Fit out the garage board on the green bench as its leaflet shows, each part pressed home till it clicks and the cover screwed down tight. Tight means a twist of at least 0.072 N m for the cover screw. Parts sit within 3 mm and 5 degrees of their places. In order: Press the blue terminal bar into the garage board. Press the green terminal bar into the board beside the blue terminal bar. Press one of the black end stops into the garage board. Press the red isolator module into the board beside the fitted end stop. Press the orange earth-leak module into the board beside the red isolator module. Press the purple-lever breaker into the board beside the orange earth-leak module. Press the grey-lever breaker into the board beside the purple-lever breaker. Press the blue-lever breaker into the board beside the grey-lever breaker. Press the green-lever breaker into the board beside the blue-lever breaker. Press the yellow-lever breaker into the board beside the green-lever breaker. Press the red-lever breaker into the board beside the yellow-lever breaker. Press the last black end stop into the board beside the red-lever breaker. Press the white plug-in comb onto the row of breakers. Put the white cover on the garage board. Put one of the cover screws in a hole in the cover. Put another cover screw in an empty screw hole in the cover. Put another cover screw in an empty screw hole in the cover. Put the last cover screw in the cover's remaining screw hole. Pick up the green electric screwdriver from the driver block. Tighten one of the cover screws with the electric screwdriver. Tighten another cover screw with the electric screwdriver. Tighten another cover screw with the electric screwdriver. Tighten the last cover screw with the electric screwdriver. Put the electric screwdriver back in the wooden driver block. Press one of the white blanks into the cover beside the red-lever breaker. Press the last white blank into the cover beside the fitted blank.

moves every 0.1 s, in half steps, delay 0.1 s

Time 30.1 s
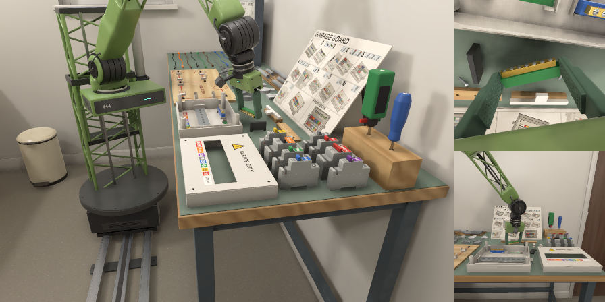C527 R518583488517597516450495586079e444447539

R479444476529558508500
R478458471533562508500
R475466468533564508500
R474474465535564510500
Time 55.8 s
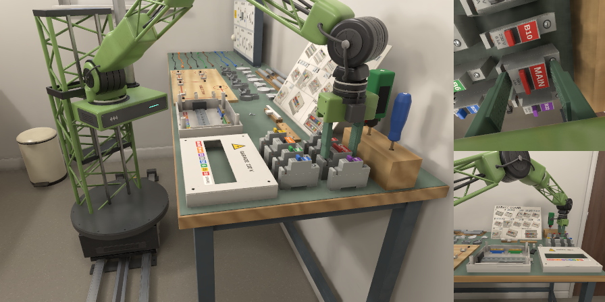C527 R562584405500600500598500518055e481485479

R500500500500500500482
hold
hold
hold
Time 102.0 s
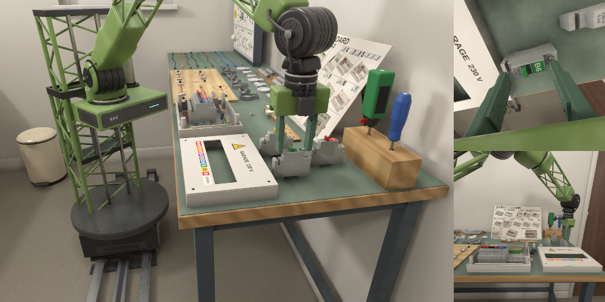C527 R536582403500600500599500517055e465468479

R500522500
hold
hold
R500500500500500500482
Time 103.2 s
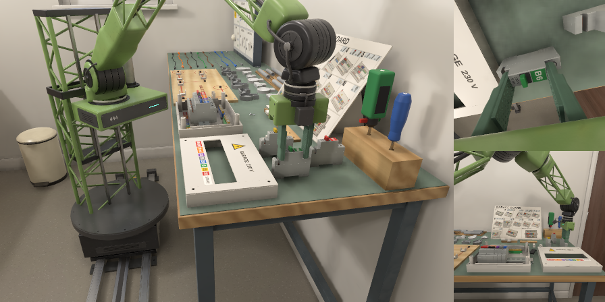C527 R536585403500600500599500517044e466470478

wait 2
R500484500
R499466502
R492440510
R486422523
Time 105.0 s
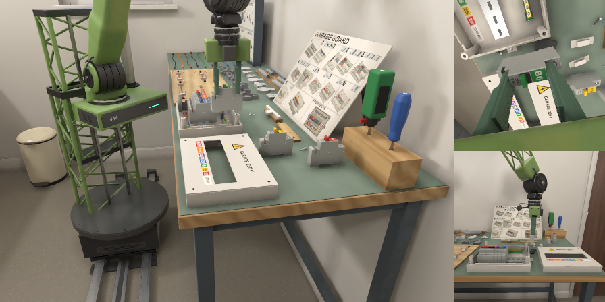C527 R496564461500600500599500517044e433424520

R438532591
R443540582
R457546561
R473548539
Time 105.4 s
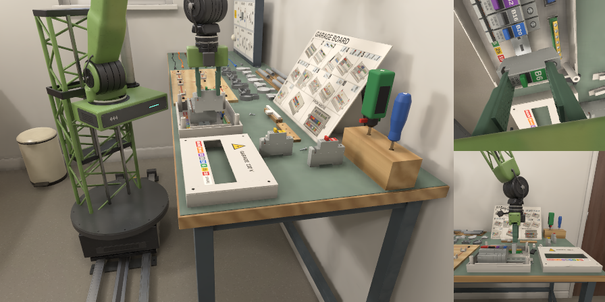C527 R484573478500600500599500517044e429420527

R487540519
R495528507500498500500
hold
R500502500
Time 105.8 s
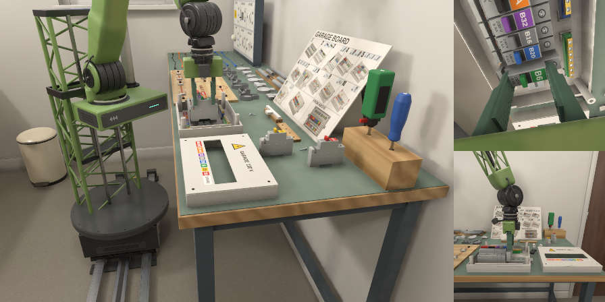C527 R482579481500600500598500518044e432422526

hold
hold
R499510504
R495518507502502501500
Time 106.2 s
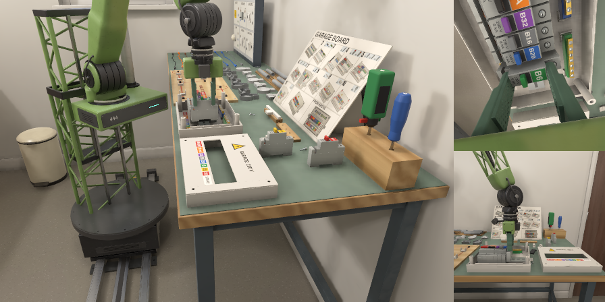C527 R482580481500600500598500518044e432422525

R498522506
R499522502
R500524500
R500526500
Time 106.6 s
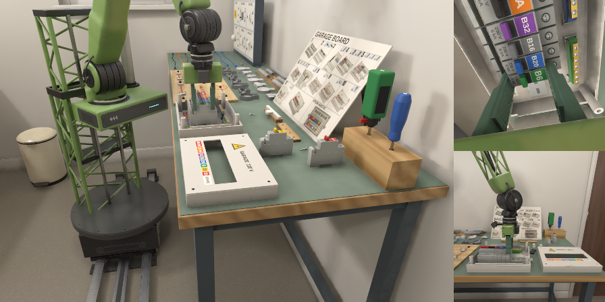C527 R482583482500600500599500517044e434423523

R500528500
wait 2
R500522500
R500514500
R500508500
R500504500500500500511
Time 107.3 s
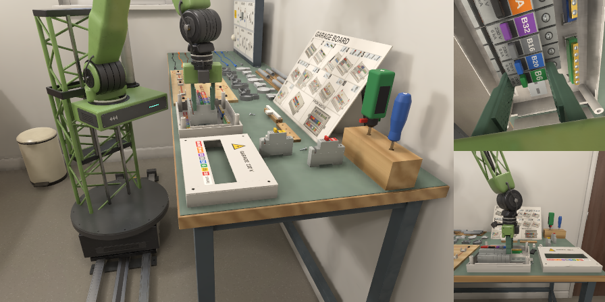C527 R482583482500600500599500517044e434423524

hold
hold
hold
hold
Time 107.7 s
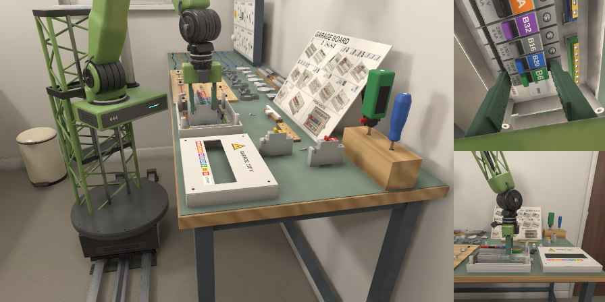C527 R481583482500600500599500517055e434423524

hold
R502490501
R503476499
R503464497
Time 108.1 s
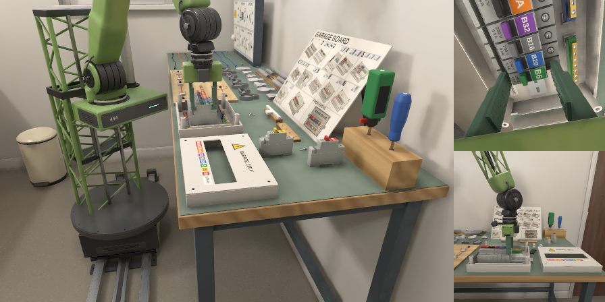C527 R482580482500600500599500517055e432422525

R510464489
R530472470
R550484448
R568494428
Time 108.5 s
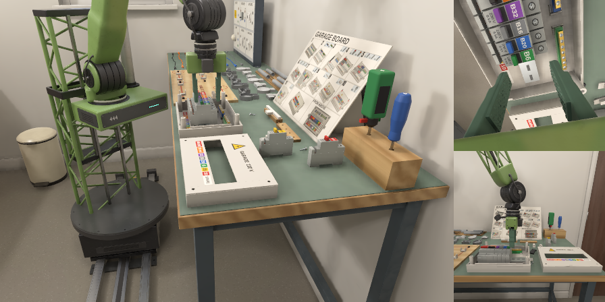C527 R488574475500600501599500517055e433423524

R578498417
R582502412
R582504412
R584504413
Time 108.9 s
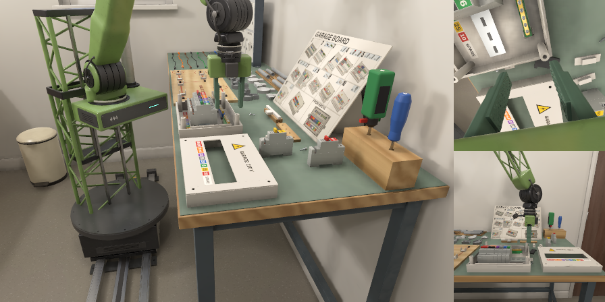C527 R506574456499600501599501517055e444432513

R584506413
R581506416
R575504420
R564504432
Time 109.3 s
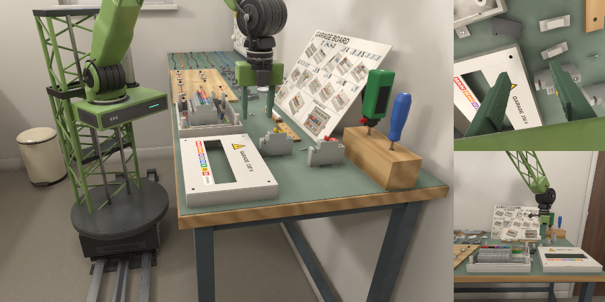C527 R523575438499600501599501517055e455444501

R551504446
R534502465
R520502479
R510500491
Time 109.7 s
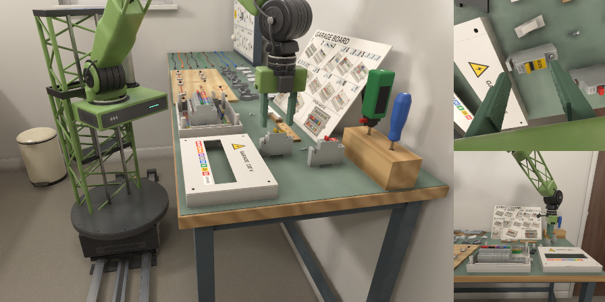C527 R531575429499600501599500517055e460451496

hold
hold
hold
R499510502498498499500
R499520504
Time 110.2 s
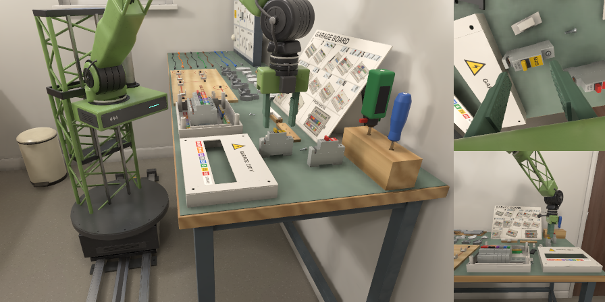C527 R532575429500600500599500517055e460451496

R499532504
R499538502
R500532500
R500518500
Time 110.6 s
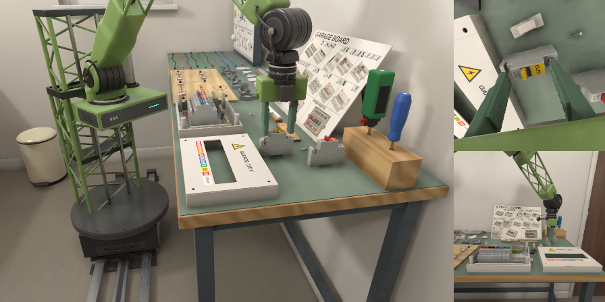C527 R532583430500600500598500518055e462454494

R500508500
hold
hold
R500500500500500500482
hold
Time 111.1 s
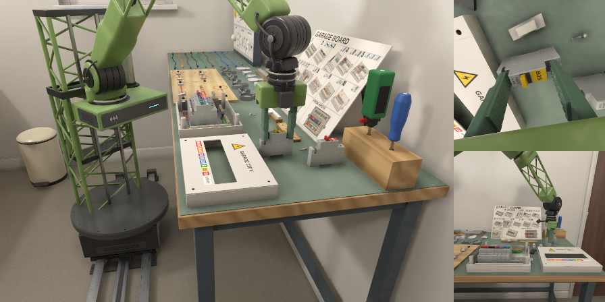C527 R532584430500600500598500518055e463454494

hold
hold
hold
hold
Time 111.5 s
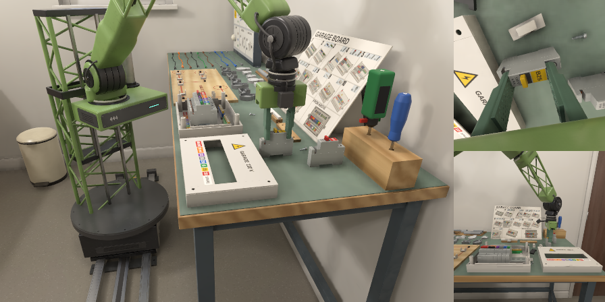C527 R532584430500600500598500518044e463454494

R500500500500500500492
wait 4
R500484500
R499466502
R493436508
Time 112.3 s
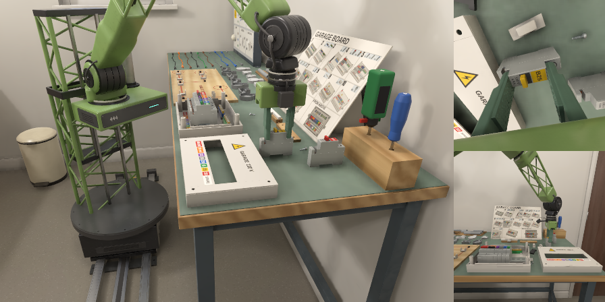C527 R532582430500600500598500518044e462453495

R484416516
R463412533
R443424554
R427448570
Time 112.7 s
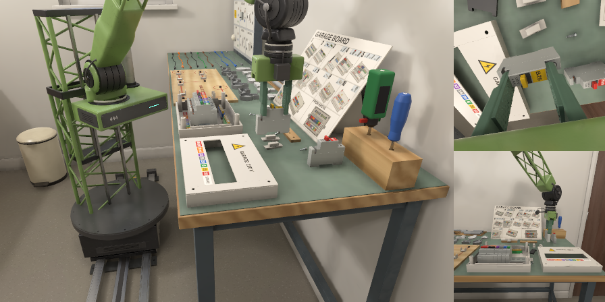C527 R526565435500600499598500518044e451440505

R419472580
R413496584
R411508585
R413520584
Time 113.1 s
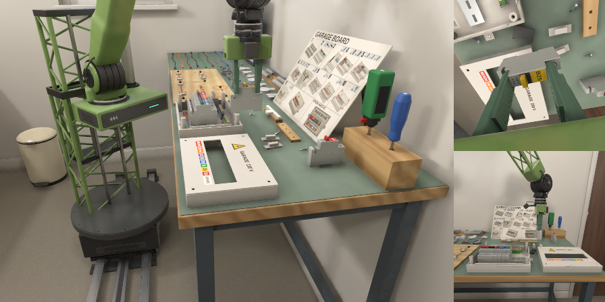C527 R508561453500600499598500518044e438427518

R416528583
R420538578
R427546570
R446552551
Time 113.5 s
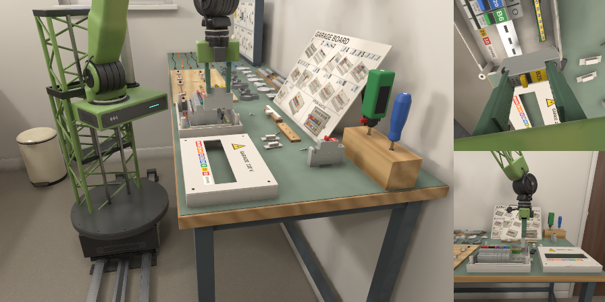C527 R492566468500600499598500518044e431422524

R468552531
R486544514
R496528505
R497512501
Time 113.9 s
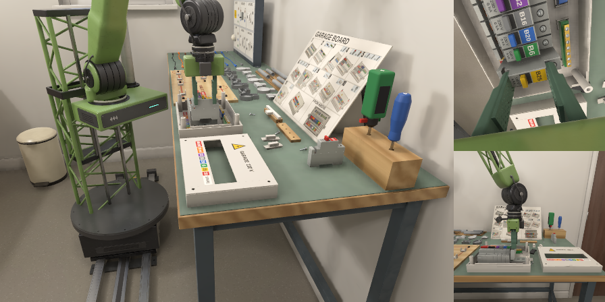C527 R483578476500600500598500518044e432423523

R500504500
hold
hold
R497508501
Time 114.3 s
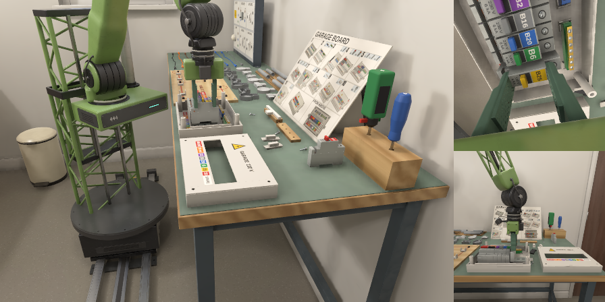C527 R483579476500600500598500518044e432423523

R496518505
R498522506502500501500
R499522502
R500522500
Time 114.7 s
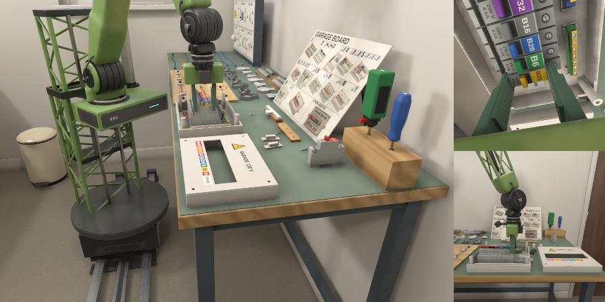C527 R483583477500600501598500518044e434424522

R500526500
R501528498
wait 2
R502520501
R502514501
R501508498
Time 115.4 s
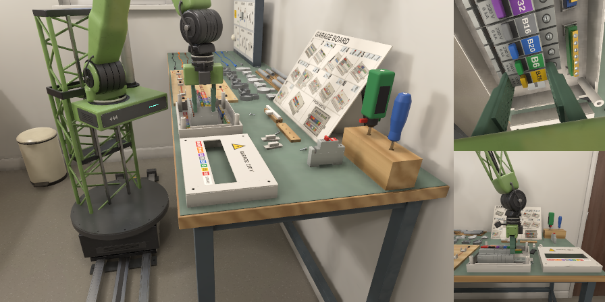C527 R483583477500600500598500518044e434425521

R501504498500500500511
hold
hold
R500502500
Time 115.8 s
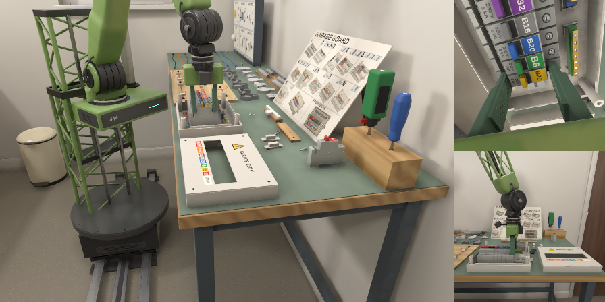C527 R482583477500600500598500518055e434424521

hold
hold
R502486501
R503470499
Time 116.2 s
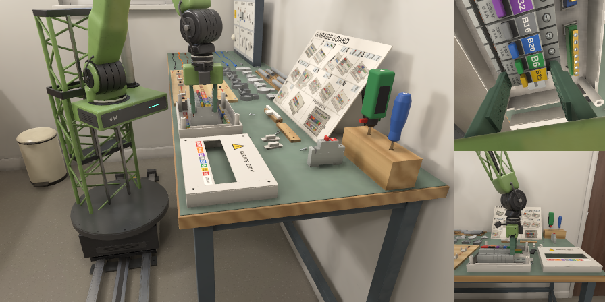C527 R483582477500600500598500518055e434424522

R512458491
R526458480
R555468458
R580478437
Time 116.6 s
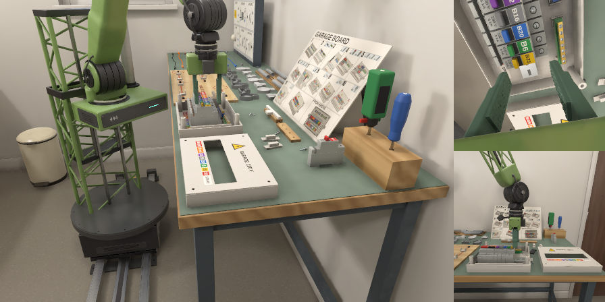C527 R489573472500600500598500518055e433423523

R594492425
R599496423
R603502420
R603506420
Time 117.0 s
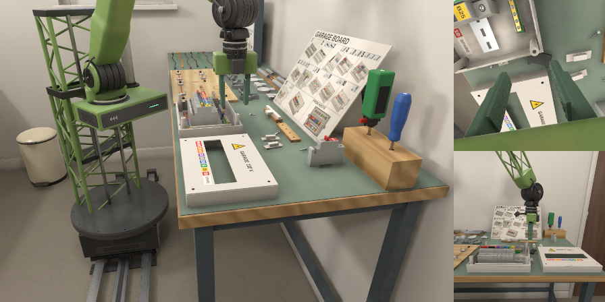C527 R511572455499600501598501518055e446433513

R603506420
R603508420
R603510420
R603510420499502497500
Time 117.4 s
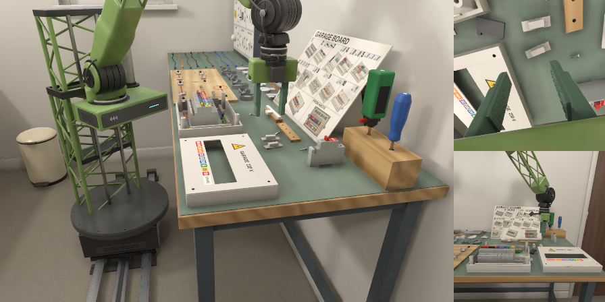C527 R533573438499600501598501518055e460448501

R602508421
R597508424
R584508436
R567508449
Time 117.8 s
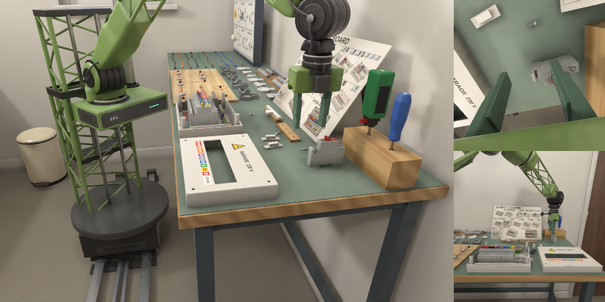C527 R554575422500600501599500517055e473466491

R546504465
R527504478
R512500489
hold
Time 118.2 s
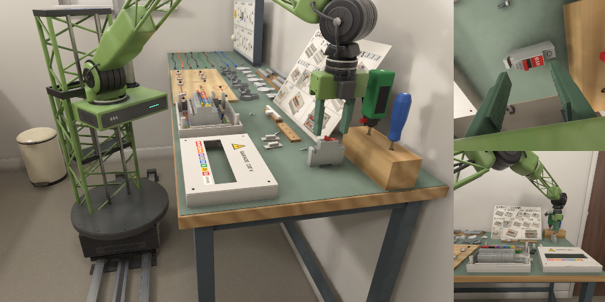C527 R561575416500600500599500517055e478473487

hold
hold
R499510504
R498522506
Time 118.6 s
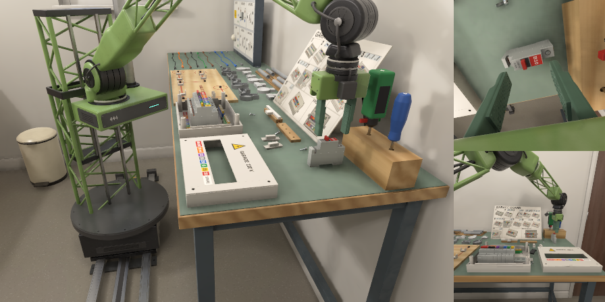C527 R561575416500600500599500517055e478473487

R499532504499498502500
R499538502
R499532502
R498520499
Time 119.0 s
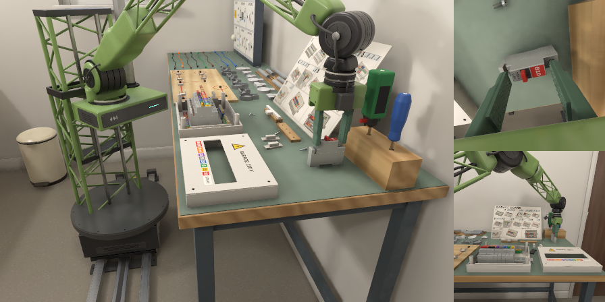C527 R560583417499600500598501518055e480475487

hold
R500504500
R500500500498500499482
hold
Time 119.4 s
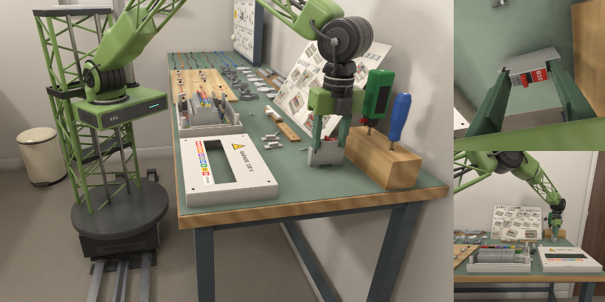C527 R560584417500600500598500518055e480476486

hold
hold
hold
R500500500500500500492
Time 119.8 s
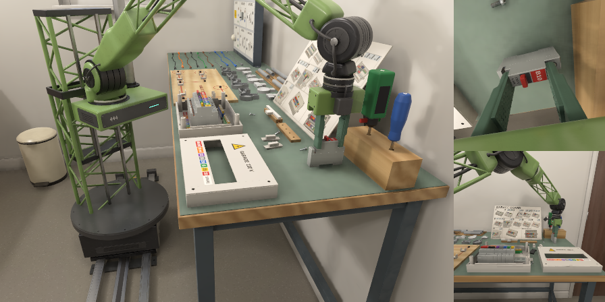C527 R560584417500600499598500518044e480476487

hold
hold
R499484502
R494466504
R472446520
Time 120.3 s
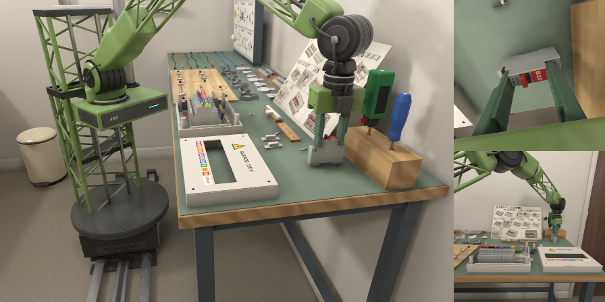C527 R560581418500600499598501518044e479474487

R449438537
R423440556
R409454565502500501500
R401466571
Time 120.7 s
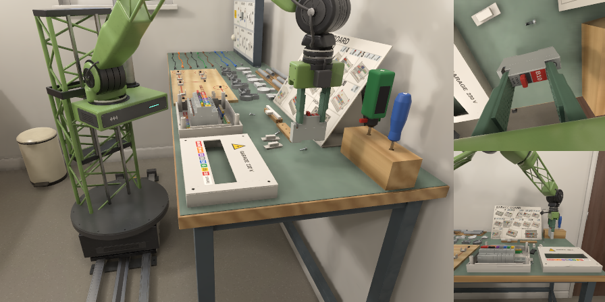C527 R544569428500600499598500518044e466455497

R397472574
R397478576
R397482576
R397488574
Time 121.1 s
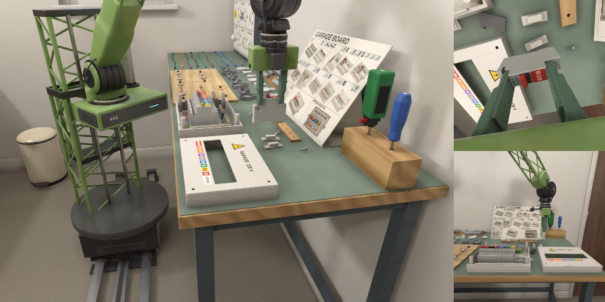C527 R525565443500600499598500518044e454441506

R397490574502500501500
R397496576
R397506576
R401524571
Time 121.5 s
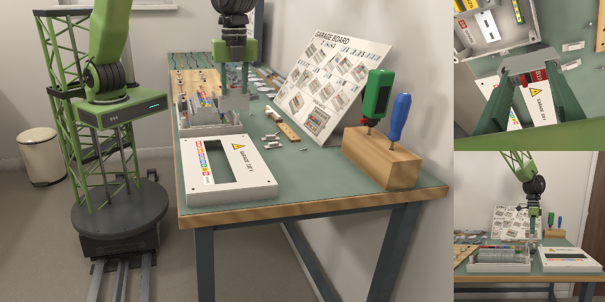C527 R499564461501600499598499518044e435425521

R410540564
R437554546
R463560527
R485550512
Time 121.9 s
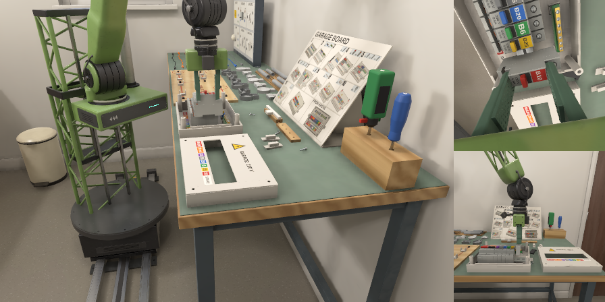C527 R485575471500600500598500518044e431423522

R495530502
R500514500
hold
hold
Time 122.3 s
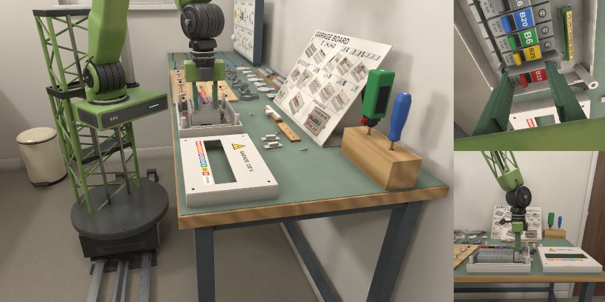C527 R484579472500600500598500518044e433424520

hold
R497508503
R495516507
R498522506
R499522502
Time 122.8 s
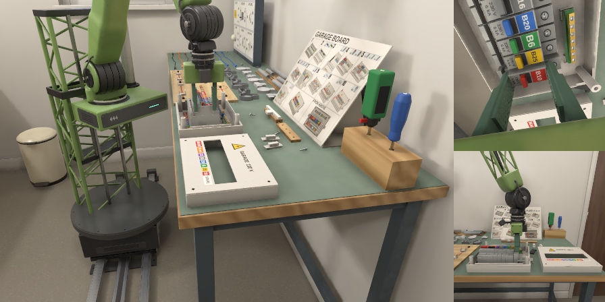C527 R483581473500600500598500518044e434425520

R500522500
R500526500
R500528500
hold
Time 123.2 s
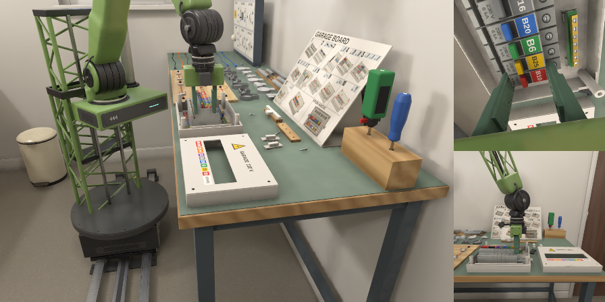C527 R483583473500600500598500518044e435425519

hold
R500520500
R500514500
R500508500
R500504500500500500511
hold
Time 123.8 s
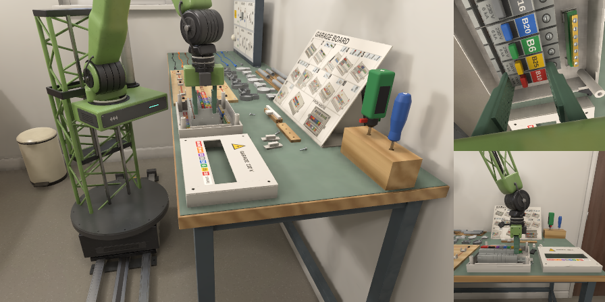C527 R483583473500600500598500518044e435425519

R500502500
hold
hold
hold
R502488501
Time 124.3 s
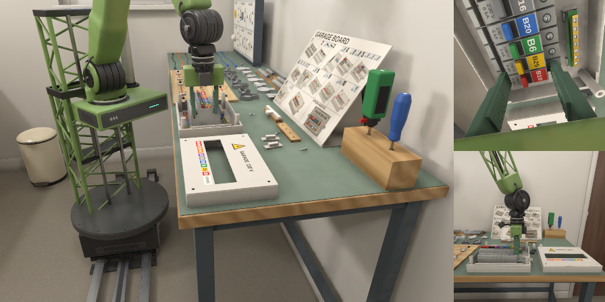C527 R483583473500600500598500518055e435425519

R503472499
R506462494
R518462485500504500500
R540470470500514500500
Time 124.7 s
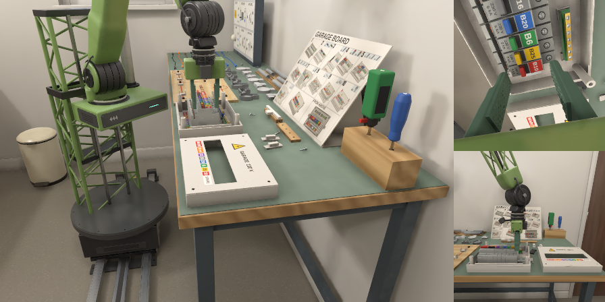C527 R485576471500600500599500517055e432423522

R562480452500522500504
R579494439500530500500
R582506436500536500500
R573532443500536500500
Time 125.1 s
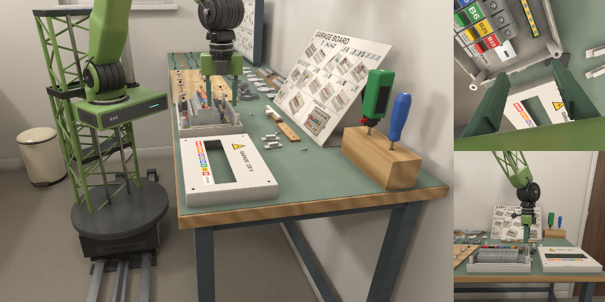C527 R499573461500600500600500498059e437427518

R558556455500532500500
R538566471499526497500
R518564485499518497500
R505546493498510499500
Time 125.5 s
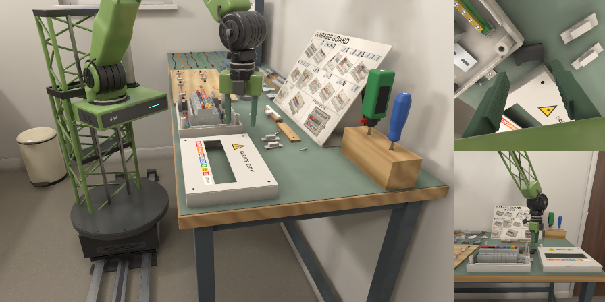C527 R510586452500600500597500475059e451440506

R503532497500504500500
R500514500
hold
R499500502
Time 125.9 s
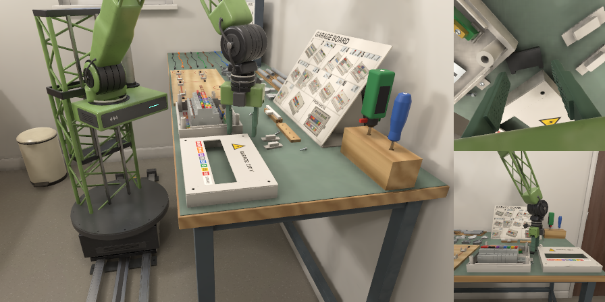C527 R510591452500600500596500473059e453442504

hold
hold
hold
R497514503500502500500
R494526504498504499500
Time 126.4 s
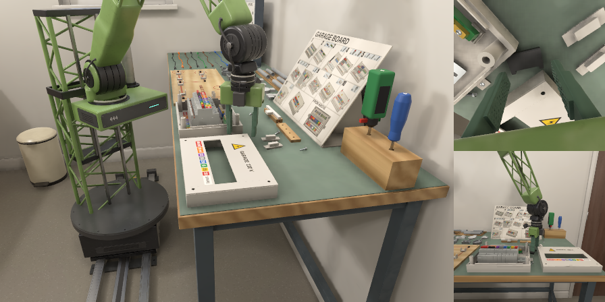C527 R510591452500600500596500473059e453442504

R495528502
R497522501
R500514500
hold
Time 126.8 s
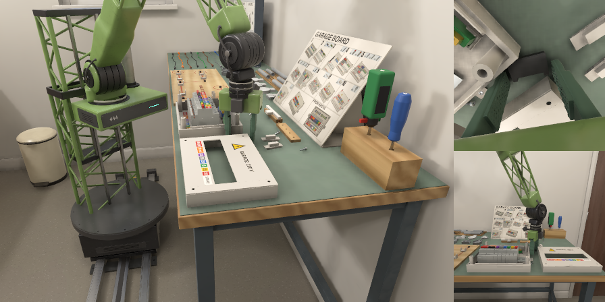C527 R509597453500600499596500472059e455444502

R500502500
R500502500500500500483
hold
hold
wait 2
